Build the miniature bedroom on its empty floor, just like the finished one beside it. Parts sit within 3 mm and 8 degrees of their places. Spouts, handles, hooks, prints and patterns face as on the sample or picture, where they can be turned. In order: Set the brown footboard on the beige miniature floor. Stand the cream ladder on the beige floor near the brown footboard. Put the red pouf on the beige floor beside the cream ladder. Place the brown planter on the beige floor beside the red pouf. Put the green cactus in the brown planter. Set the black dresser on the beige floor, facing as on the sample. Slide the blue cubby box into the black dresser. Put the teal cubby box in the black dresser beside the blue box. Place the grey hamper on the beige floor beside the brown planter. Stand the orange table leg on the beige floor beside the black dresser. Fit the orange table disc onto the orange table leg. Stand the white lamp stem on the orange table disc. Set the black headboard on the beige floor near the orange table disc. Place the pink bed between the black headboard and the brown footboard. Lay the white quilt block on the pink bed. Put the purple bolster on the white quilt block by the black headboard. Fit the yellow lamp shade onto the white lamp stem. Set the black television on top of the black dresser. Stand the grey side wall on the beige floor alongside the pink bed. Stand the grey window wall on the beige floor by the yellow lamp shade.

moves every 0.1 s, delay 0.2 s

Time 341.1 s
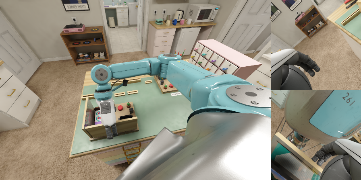C547 R475603295499600500516501401059t515510624i524584626m507584625e534560343 L384584245500600501538500408059t515491625i524416625m507416625e392536149 E458547

R500488500
R500480500
R500472501
R500464500
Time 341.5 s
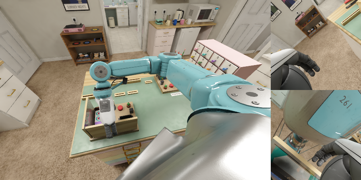C547 R475596295499600500516501401059t515510624i524584626m507584625e533557343 L384584245500600501538500408059t515491625i524416625m507416625e392536149 E458547

R500458499e495476504
R498452498
R497448497
R494447494
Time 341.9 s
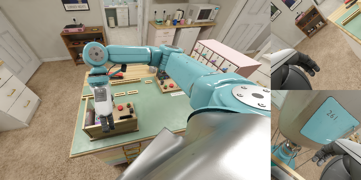C547 R475577294499600501516501401059t515510624i524584626m507584625e531548345 L384584245500600501538500408059t515491625i524416625m507416625e392536149 E458547

R491450490
R484461482
R479473475e469480490
R477487474e471486489
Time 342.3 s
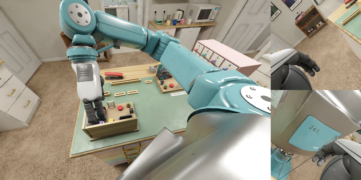C547 R471559290499600501516501401059t515510624i524584626m507584625e521538343 L384584245500600500538500408059t515491625i524416625m507416625e391536149 E458547

R479498476e476493490
R485506483
R491508490
R496505496
